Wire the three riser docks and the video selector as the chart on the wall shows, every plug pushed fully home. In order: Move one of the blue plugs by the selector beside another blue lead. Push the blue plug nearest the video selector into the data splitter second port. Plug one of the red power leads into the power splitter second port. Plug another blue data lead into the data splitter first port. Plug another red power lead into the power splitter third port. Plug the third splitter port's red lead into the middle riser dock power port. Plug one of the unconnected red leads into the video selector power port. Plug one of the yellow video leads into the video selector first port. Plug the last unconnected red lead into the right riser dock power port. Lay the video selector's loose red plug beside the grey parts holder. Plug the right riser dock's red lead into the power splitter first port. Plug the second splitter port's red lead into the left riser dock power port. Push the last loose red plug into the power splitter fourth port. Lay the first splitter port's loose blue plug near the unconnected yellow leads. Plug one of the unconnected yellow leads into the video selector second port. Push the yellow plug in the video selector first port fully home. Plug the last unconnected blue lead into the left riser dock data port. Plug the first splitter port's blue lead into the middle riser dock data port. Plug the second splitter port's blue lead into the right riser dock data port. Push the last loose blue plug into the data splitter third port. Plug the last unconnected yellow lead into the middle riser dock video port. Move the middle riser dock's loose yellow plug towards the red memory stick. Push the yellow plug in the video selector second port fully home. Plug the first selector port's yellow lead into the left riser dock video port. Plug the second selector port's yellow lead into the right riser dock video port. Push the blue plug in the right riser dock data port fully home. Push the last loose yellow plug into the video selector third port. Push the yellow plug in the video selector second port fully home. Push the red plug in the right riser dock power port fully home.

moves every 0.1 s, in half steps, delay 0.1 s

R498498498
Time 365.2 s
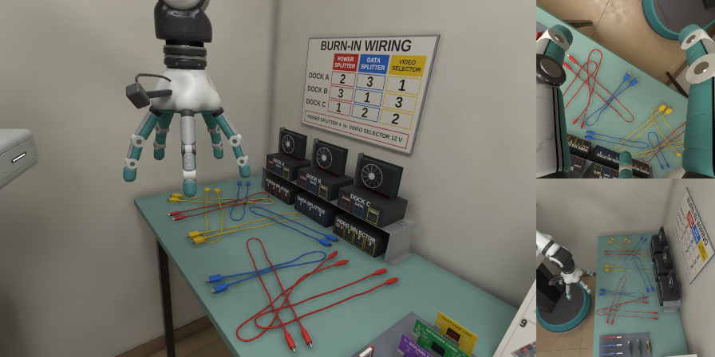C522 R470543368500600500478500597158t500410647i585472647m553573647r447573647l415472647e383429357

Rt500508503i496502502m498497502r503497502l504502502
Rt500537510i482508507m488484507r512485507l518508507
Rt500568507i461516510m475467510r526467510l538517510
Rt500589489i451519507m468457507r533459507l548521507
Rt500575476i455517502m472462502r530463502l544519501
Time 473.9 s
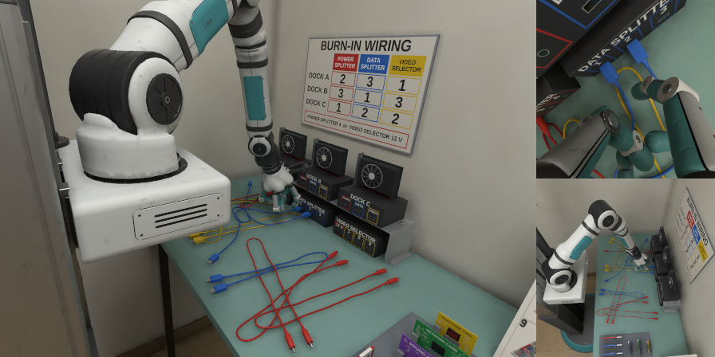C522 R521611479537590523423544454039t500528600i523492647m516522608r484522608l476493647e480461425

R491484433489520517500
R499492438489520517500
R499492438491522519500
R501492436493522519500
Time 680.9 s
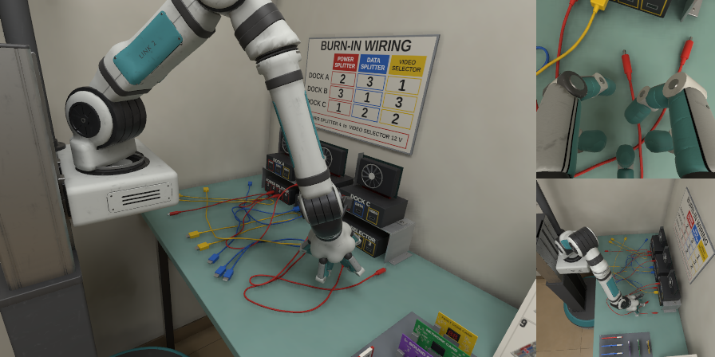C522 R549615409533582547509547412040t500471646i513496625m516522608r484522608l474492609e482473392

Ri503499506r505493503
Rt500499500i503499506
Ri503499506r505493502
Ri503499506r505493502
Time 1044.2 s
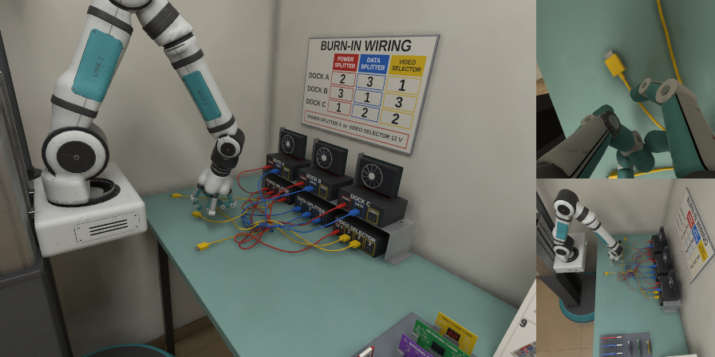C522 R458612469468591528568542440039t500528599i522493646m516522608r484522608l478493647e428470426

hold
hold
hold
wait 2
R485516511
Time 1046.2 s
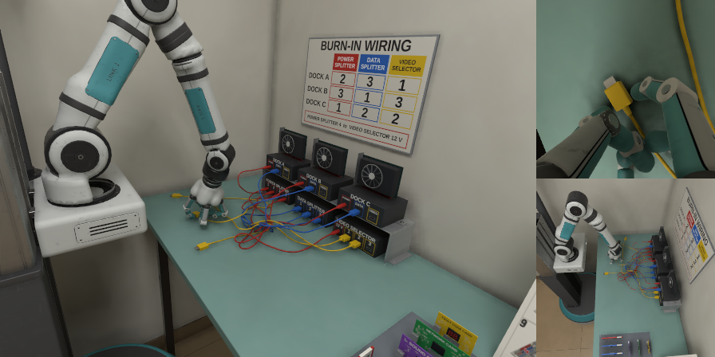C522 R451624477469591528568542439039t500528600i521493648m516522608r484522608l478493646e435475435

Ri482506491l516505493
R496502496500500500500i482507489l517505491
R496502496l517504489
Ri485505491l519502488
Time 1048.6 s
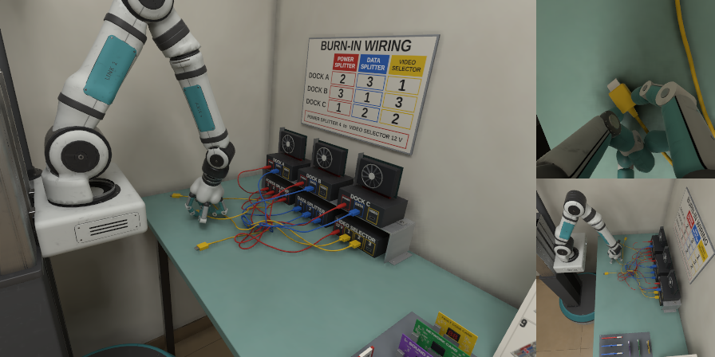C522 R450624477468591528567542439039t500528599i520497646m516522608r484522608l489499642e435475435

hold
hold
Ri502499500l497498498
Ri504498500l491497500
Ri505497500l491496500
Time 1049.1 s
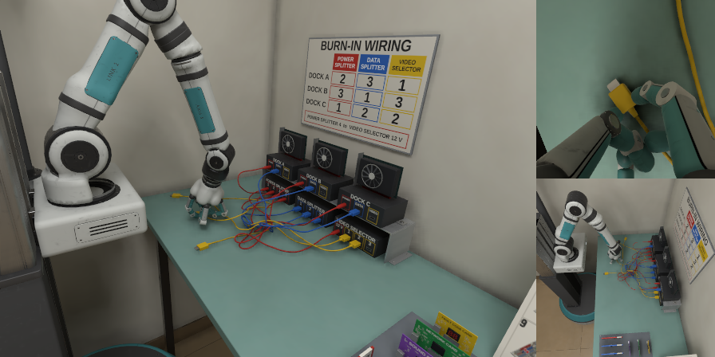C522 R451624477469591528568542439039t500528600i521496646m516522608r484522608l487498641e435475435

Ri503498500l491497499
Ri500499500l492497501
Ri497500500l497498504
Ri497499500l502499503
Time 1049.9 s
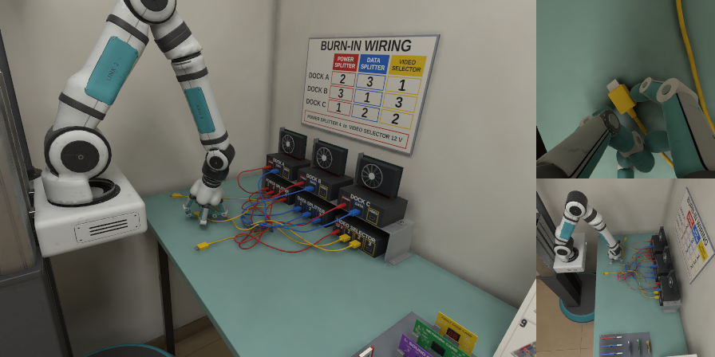C522 R450624477469591528568542439039t500528600i522493646m516522608r484522608l478493646e435475435

hold
R500500496
R504502496500496500500
R508502495500492500500
R508500495502494500500
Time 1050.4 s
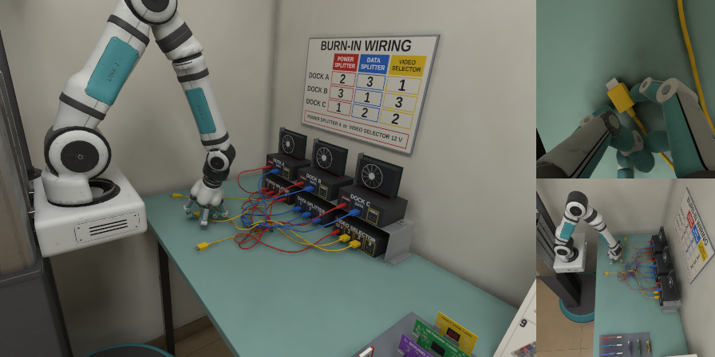C522 R451625476468591527569542441039t500528599i521493646m516522608r484522608l478492646e436475436

Ri500501501l501502500
Rl501503500
Rl501504500
Ri498502501l504506500
Ri496503500l506507500
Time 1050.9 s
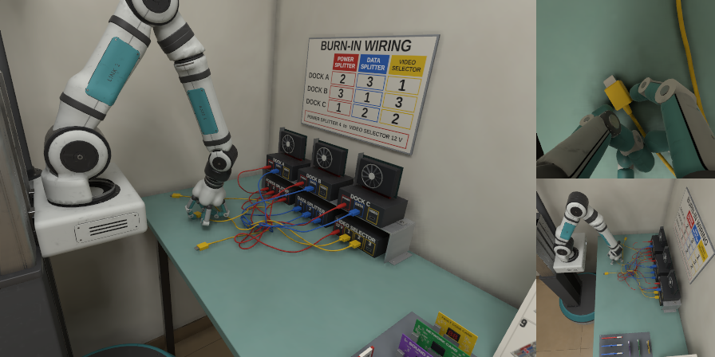C522 R452624476467590528570543442039t500528600i521493647m516522608r484522608l479492647e436475435

Ri495504500l507508499
Ri494504498l508508497
Ri496502497l507508495
Ri498500497l504507495
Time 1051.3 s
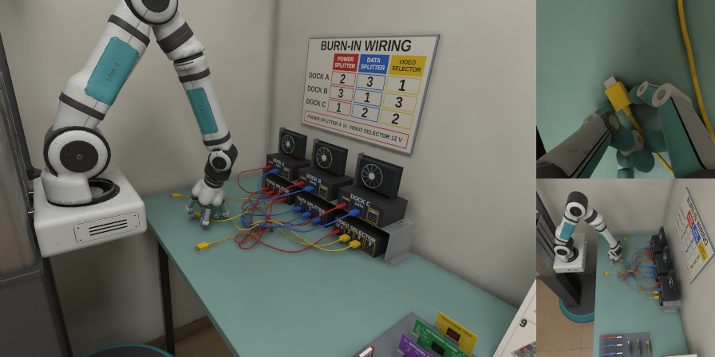C522 R451624476467590527570543442039t500528599i517496647m516522608r484522608l481494648e436475435

Ri502497498l500506496
Ri504495498l498504497
Ri505494500l497503498
Ri504496502l496500501
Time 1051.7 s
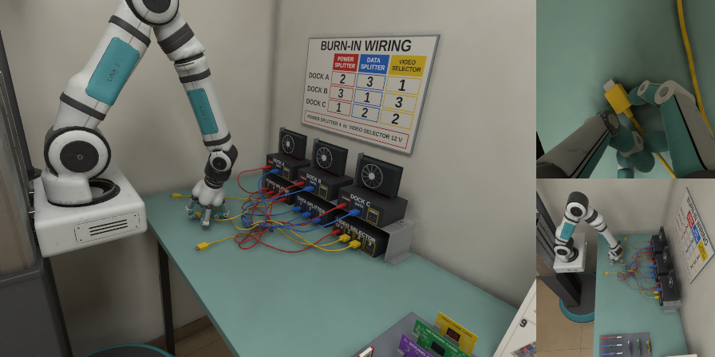C522 R452625476467590527570543442039t500528600i519493644m516522608r484522608l482497644e436476435

Ri500501502l496496504
Rl499493504
Ri498503500l501491503
Rl501491503
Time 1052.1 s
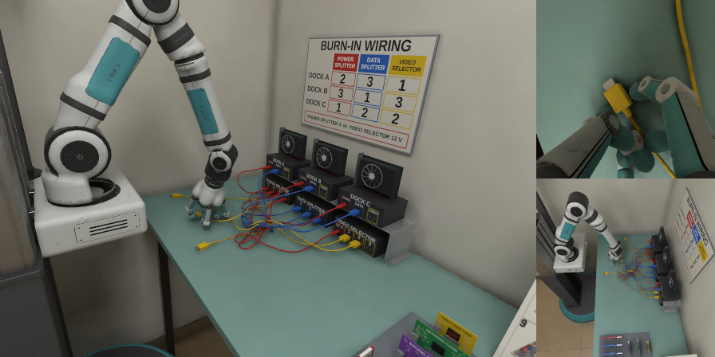C522 R452625476467591527570542442039t500528599i521492646m516522608r484522608l481493646e436476435

Ri499501500l501495503
Ri498502501l500503500
Ri501501501l507509498
Ri489504498l517513490
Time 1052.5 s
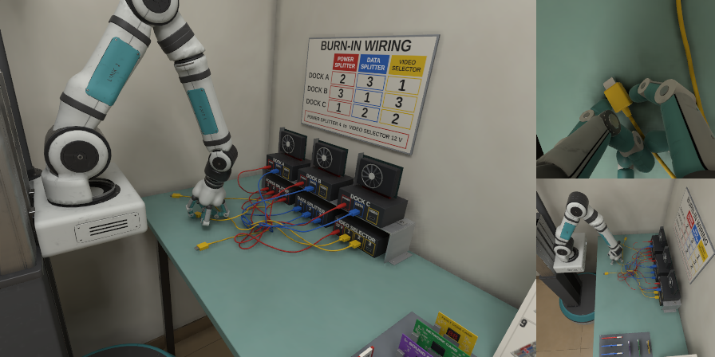C522 R452624476468590528570543442039t500528599i520493647m516522608r484522608l482489649e436475435

Ri482506489l516514489
Rl516515488
Rl516510487
Rl517508488
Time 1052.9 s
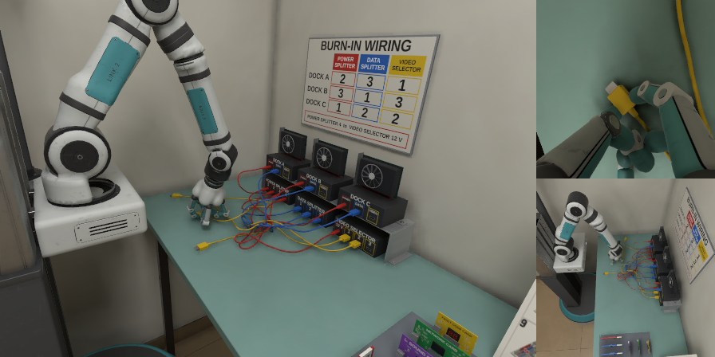C522 R452624476467590528570543442039t500528600i518497646m516522608r484522608l487499645e436475435

Ri483501491
Rl516505489
hold
Ri483502491
hold
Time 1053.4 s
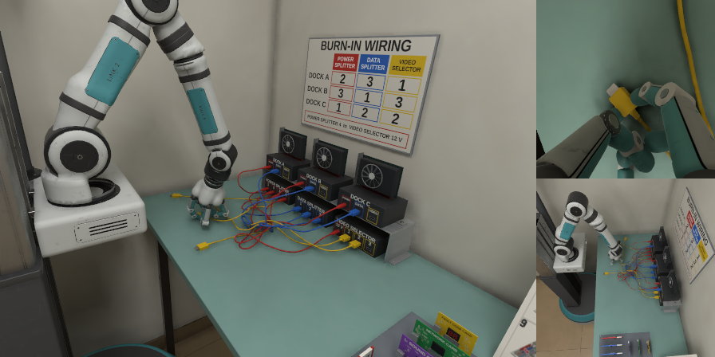C522 R451624476467590527570543442039t500528599i519497646m516522608r484522608l488501644e436475435

hold
R502492498
R502480498
R500464498
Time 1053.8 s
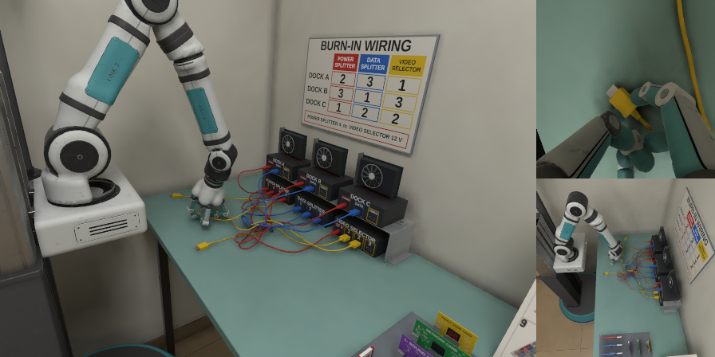C522 R452623476467590527570543442039t500528600i518497646m516522608r484522608l487505643e434474434

R498456498l516501490
R498468498i485504492l516501490
Rl516502490
hold
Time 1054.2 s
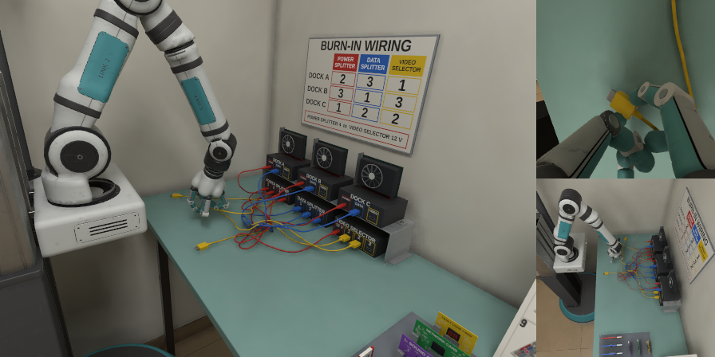C522 R452616476468591527570542442039t500528599i517497645m516522608r484522608l487508642e429471431

Ri486504492l515501490
hold
hold
hold
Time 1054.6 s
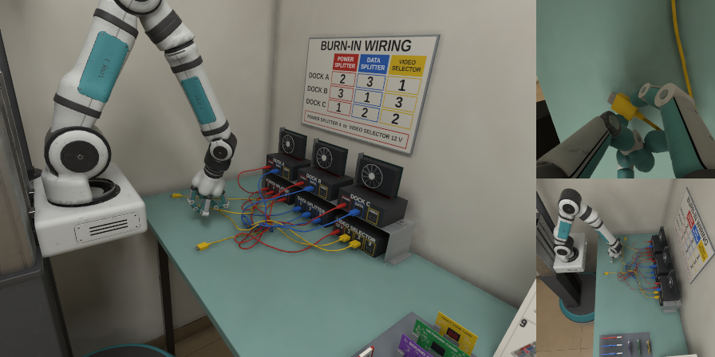C522 R452616476467591527570542442039t500528600i517498645m516522608r484522608l488510641e429471431

hold
R500518498
R500536498
R502534498
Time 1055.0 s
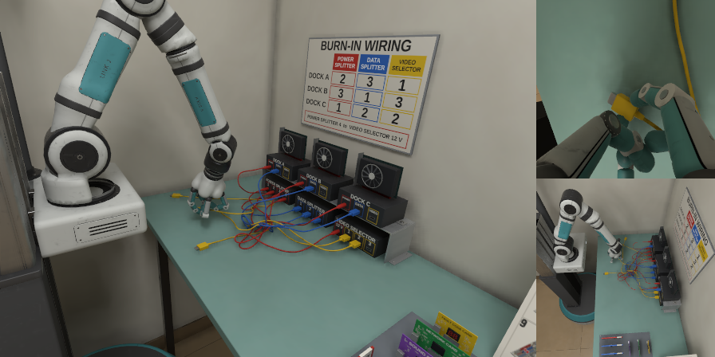C522 R452621476467590527570543442039t500528599i517498645m516522608r484522608l488510641e433473433

R500522498
R498510496
hold
hold
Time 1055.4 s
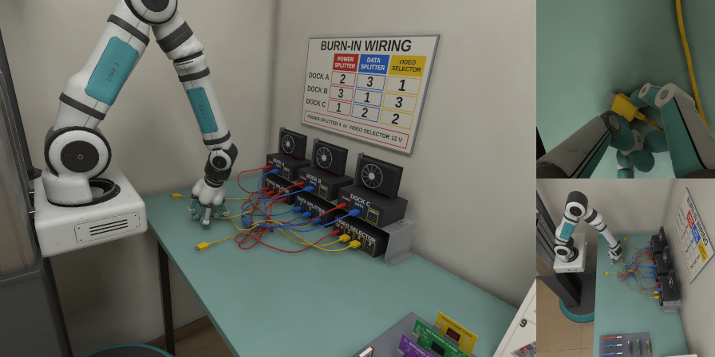C522 R452624476467590527570543442039t500528600i518498645m516522608r484522608l488510641e435475435

R500498498
hold
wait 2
Ri504499499l496498500
Ri509497499l491497500
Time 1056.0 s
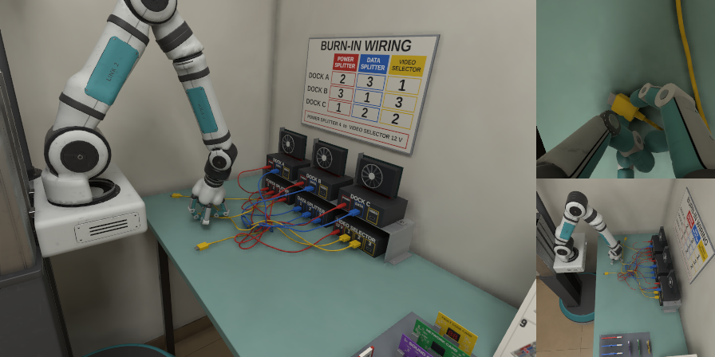C522 R452624476467591527570543442039t500528599i518498645m516522608r484522608l487510641e435475435

Ri509497499l491497500
Ri510496500l491496500
Ri502497502l490491503
Ri498498502l495489505
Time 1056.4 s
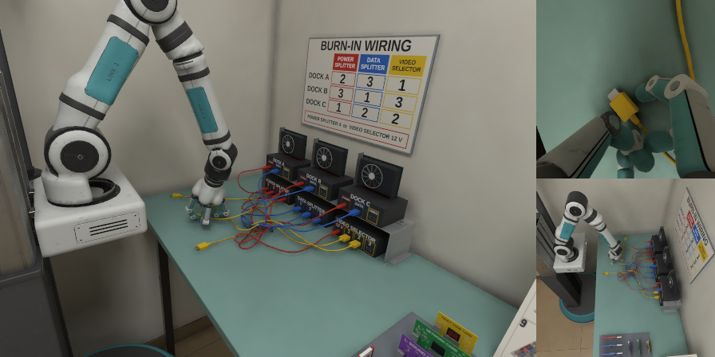C522 R452624476467591527570543442039t500528600i528494644m516522608r484522608l476504641e435475435

Ri496499502l499490505
Rl502493503
Ri498500501
Rl502498500
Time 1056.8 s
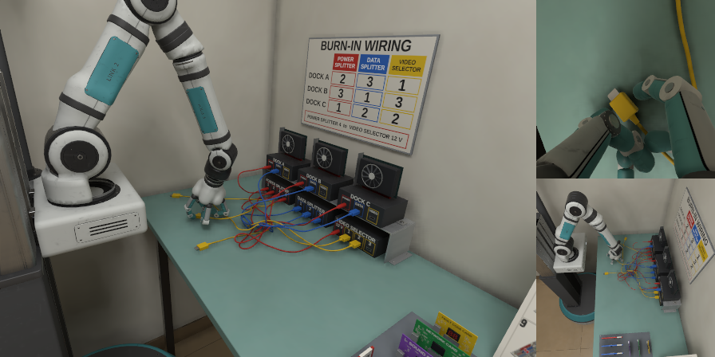C522 R452624476467591527570543442039t500528599i524493647m516522608r484522608l476493646e435475435

Rl501499500
hold
R500500498500498500500
R506500494500490500500
R511498491500480500500
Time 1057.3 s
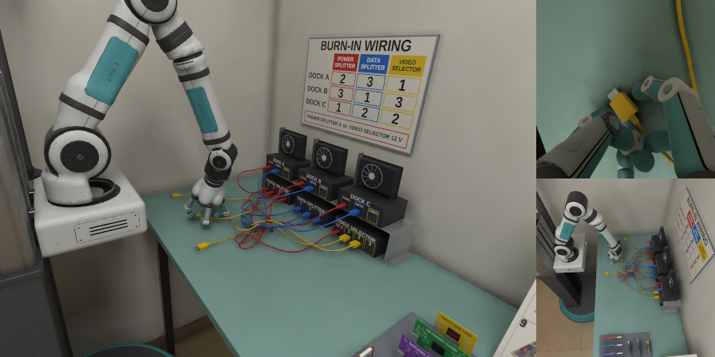C522 R452624476467591527571542443039t500528600i524493647m516522608r484522608l476493646e436475435

R513498491498476500500
R511500491498478500500
R506500494500488500500
R502498496500496500500
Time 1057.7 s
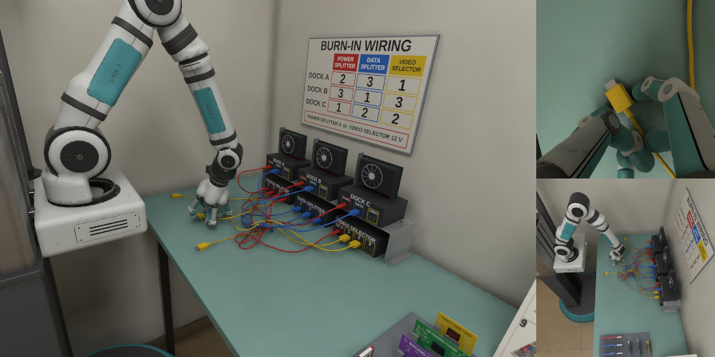C522 R454624474463591520579542455039t500528599i524493647m516522608r484522608l476493646e438477436

hold
hold
Ri496501500l504501500
hold
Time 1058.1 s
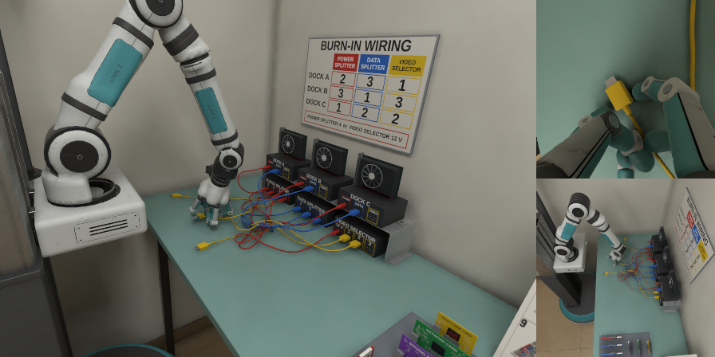C522 R454624474463591520579542456039t500528600i524493647m516522608r484522608l476493646e438477436

Rl504501500
hold
hold
hold
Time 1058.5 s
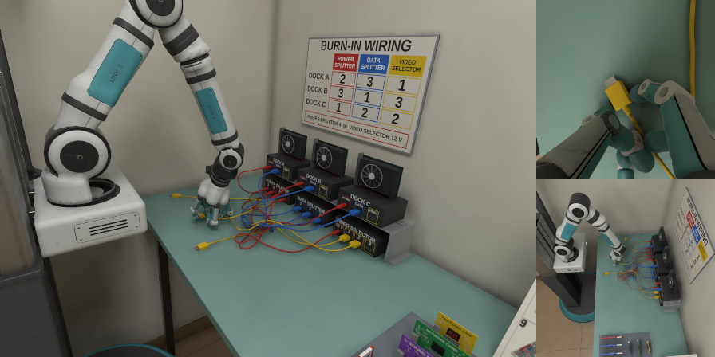C522 R454624474463591520579542456039t500528599i520494647m516522608r484522608l481494646e438477436

hold
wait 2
Ri488503497l512504496
Ri483505491l516505492
Ri482505489l517505490
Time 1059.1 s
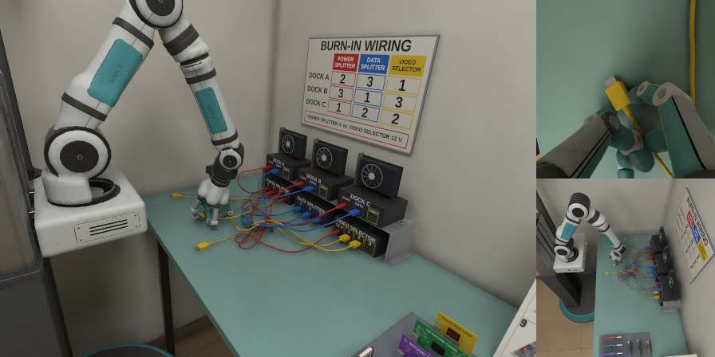C522 R454624474463591520579542456039t500528600i517496647m516522608r484522608l484496646e438477436

Ri481504489l519504488
Ri482502490
Rl518502489
Ri482501490
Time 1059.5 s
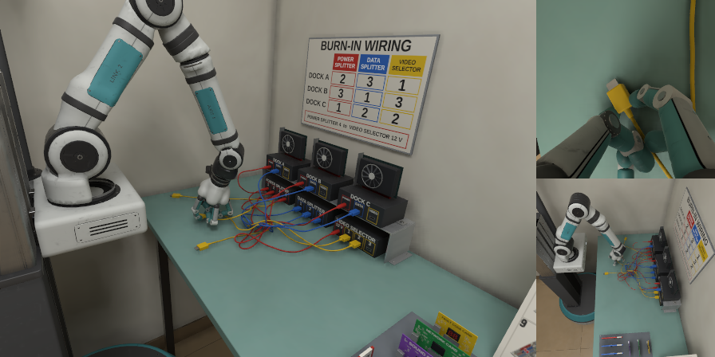C522 R454624474463591520579542456039t500528599i516498646m516522608r484522608l485498645e438477436

hold
hold
R500490498
R498478498
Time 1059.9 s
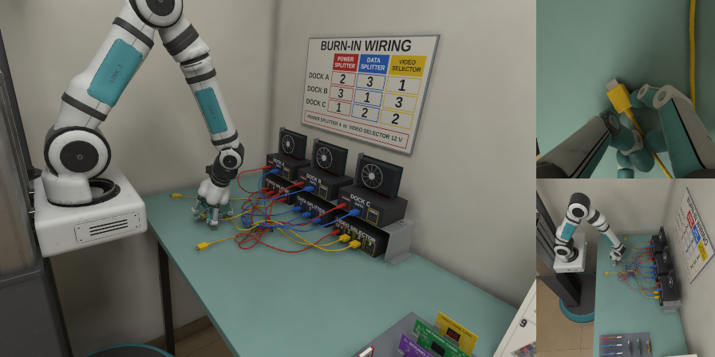C522 R455623474463591520579542456039t500528600i516498646m516522608r484522608l485498645e437476436

R498462496
R498454498
R500470498
R500490498
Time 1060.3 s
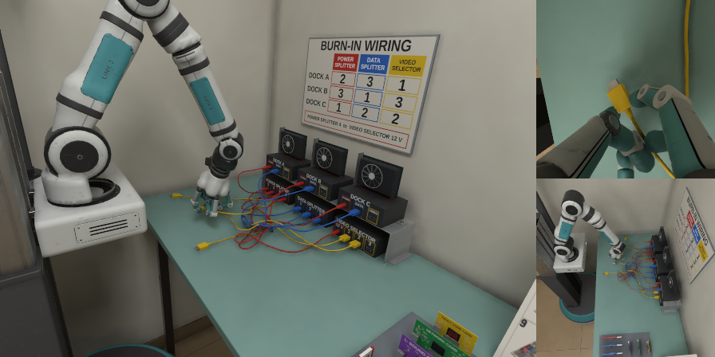C522 R454616474463591520579542456039t500528599i516498646m516522608r484522608l485498645e432473432

hold
hold
R501474492500494500500
R503450486502484500500
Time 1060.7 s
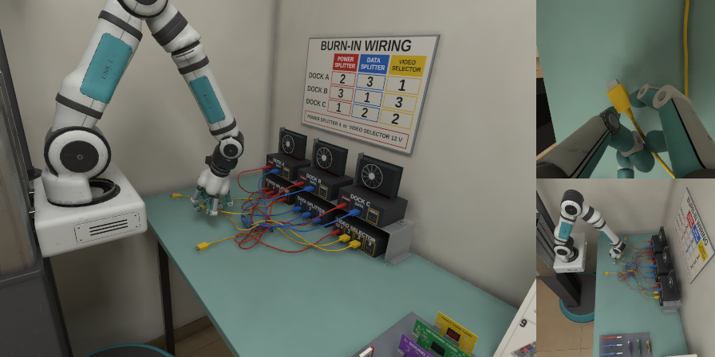C522 R455614473463591519580542457039t500528600i516498646m516522608r484522608l485498645e430472431

R504452472502466502500
R505466457500448502500
R506476451500442504500
R506480451500440504500
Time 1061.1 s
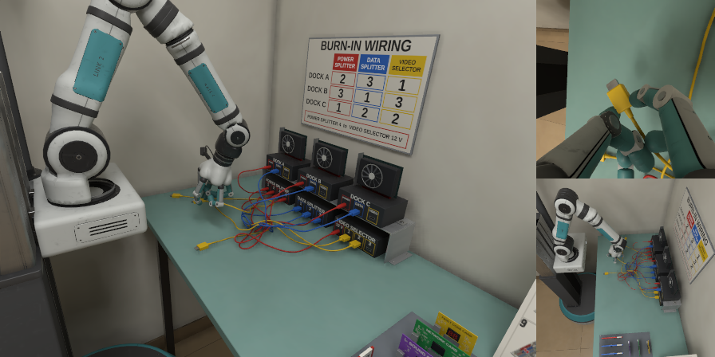C522 R455605465457590507589543486039t500528599i516498646m516522608r484522608l485498645e427470428

R508484451498440502500
R510484453498440502500
R512484451498440504500
R516484451498440504500
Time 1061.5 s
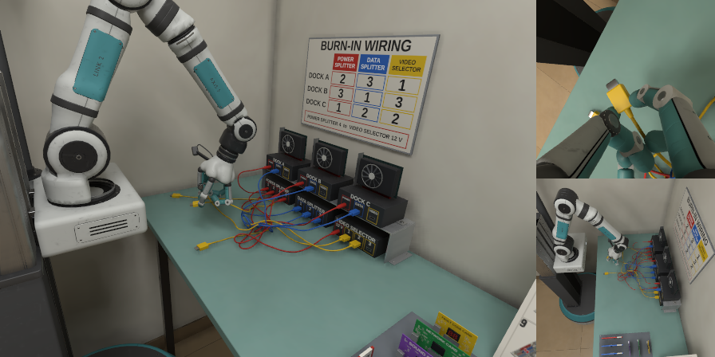C522 R458602454456589487585545527039t500528600i516498646m516522608r484522608l485498645e427470428

R520484450498440502500
R522484450496440500500
R522484450496440500500
R524484450496440502500
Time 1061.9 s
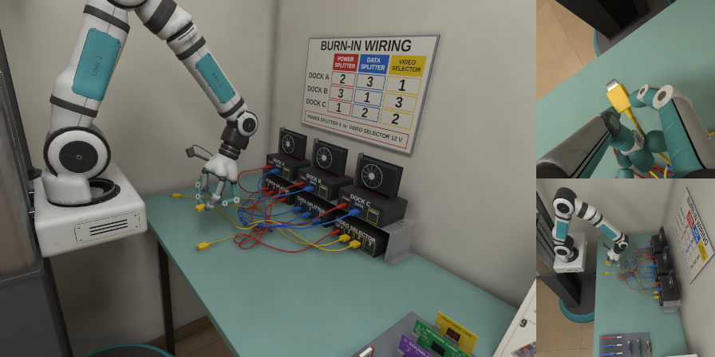C522 R463599443466588467564547561039t500528600i516498646m516522608r484522608l485498645e425469427

R526486450496442502500
R530486449498442500500
R532488451498440500500
R534488453496440500500
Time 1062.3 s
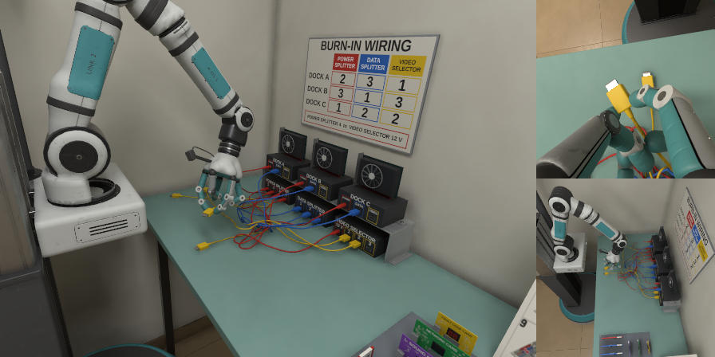C522 R470596432483587454531549582039t500528599i516498646m516522608r484522608l485498645e420467424

R538490453496440500500
R542490452496440498500
R545490454496442498500
R547490456498442498500
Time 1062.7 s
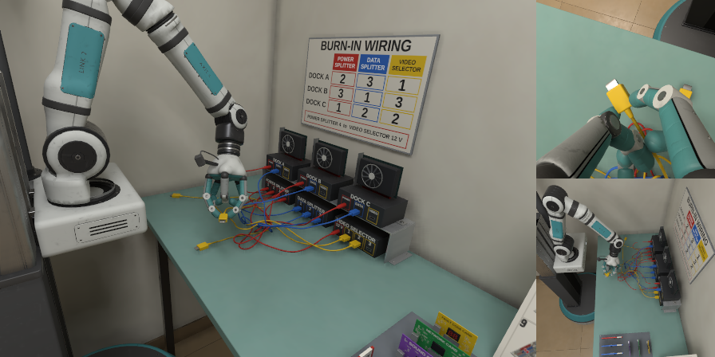C522 R480594422505586449492551586039t500528600i516498646m516522608r484522608l485498645e415466420

R551494456498440498500
R555494456498440498500
R559496459498440496500
R561496461498440496500
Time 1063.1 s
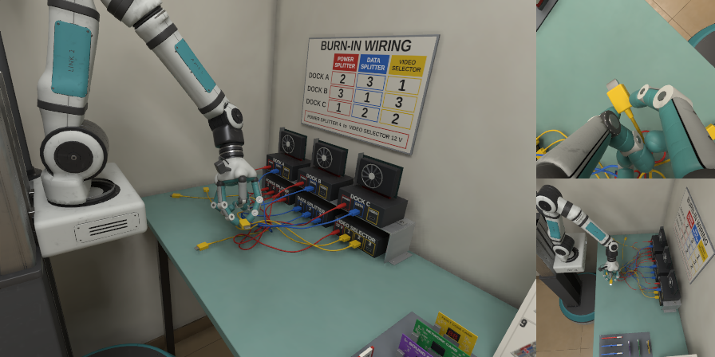C522 R493593413527585455456553573039t500528599i516498646m516522608r484522608l485498645e411465416

R563498463498442496500
R567498463498442496500
R574500466497444492500
R578502470499448490500
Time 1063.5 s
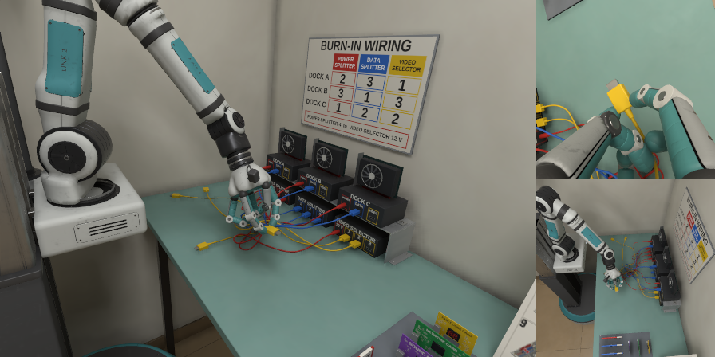C522 R508593405546583470431556546039t500528600i516498646m516522608r484522608l485498645e412465414

R582504473501450490500
R582504475501452492500
R563502483502464496500
R541500491502476498500
